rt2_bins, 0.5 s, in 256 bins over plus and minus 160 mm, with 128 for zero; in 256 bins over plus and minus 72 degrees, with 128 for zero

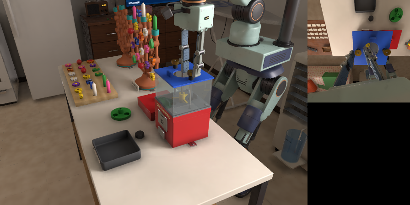R 552 227 275, 1 1 -100, 9 -100 -1, 35. Base. Camera 1033 771 578, -46 -73 -51, -84 55 -3

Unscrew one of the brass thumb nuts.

0 128 128 128 128 129 39 189 128 128 128
